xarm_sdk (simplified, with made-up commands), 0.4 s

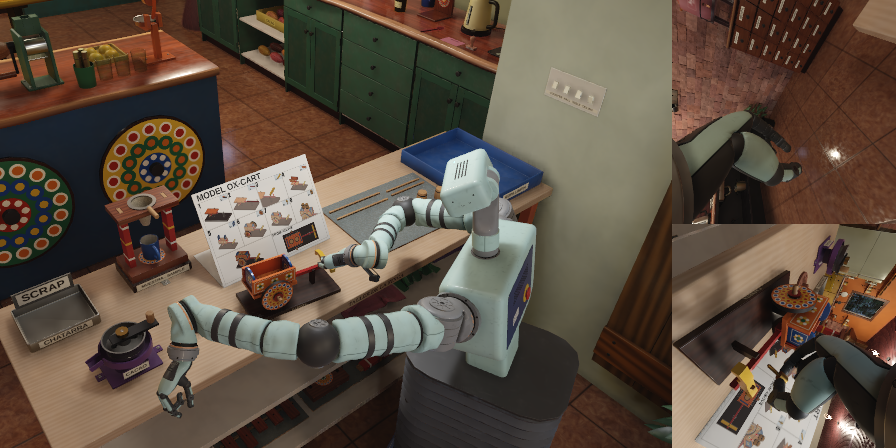R 509 -28 934, 54 -64 -54, 71 70 -12, 1, tips 15 29 90, 16 48 91, 5 37 54. L 500 628 995, -40 0 -92, -15 -99 7, 9, tips 12 -24 104, 13 -55 105, 6 -37 62. Base. Camera -123 1178 2088, 36 -71 -60, -88 -48 4
right.set_servo_cartesian([508.6, -28.1, 934.3, -167.6, 56.6, 145.1])
right.set_gripper_position(12)
right.move_thumb(15.0, 28.6, 90.2)
right.move_index(16.0, 48.0, 91.3)
right.move_middle(5.3, 36.8, 54.2)
left.set_servo_cartesian([500.0, 628.3, 995.1, 175.9, 23.1, -10.2])
left.set_gripper_position(95)
left.move_thumb(12.0, -24.0, 104.1)
left.move_index(12.9, -54.6, 105.0)
left.move_middle(5.7, -36.6, 62.0)
base.move(0.0, 0.0, 0.0)

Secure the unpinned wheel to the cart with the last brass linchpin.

right.set_servo_cartesian([541.1, 39.4, 940.5, -182.9, 72.3, 136.3])
right.set_gripper_position(0)
right.move_thumb(15.5, 32.1, 88.9)
right.move_index(16.4, 44.9, 89.9)
right.move_middle(5.3, 36.8, 54.8)
left.set_servo_cartesian([499.9, 628.2, 995.2, 175.9, 23.1, -10.2])
left.set_gripper_position(97)
left.move_thumb(12.0, -24.9, 103.5)
left.move_index(12.6, -55.1, 105.4)
left.move_middle(5.6, -36.5, 62.0)
base.move(-0.1, 0.0, 0.0)
